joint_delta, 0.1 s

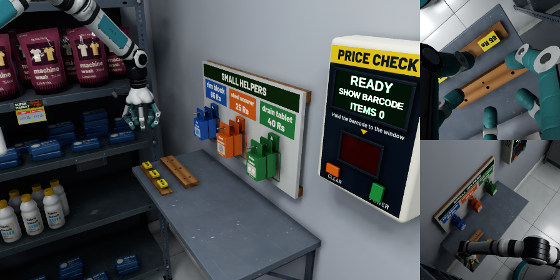R joints -18 51 84 0 45 27, 646 195 204, 0 0 -100, 99 -15 0, 63, tips 0 -40 146, 38 -12 147, 24 32 147, -23 32 146, -38 -12 146. Torso joints 873. Base. Camera 119 -956 663, 54 74 -40, 80 -60 -3

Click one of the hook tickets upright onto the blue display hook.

R500497500500504500501t500500500i500500500m500500500r500500500l500500500 T475 B500500500
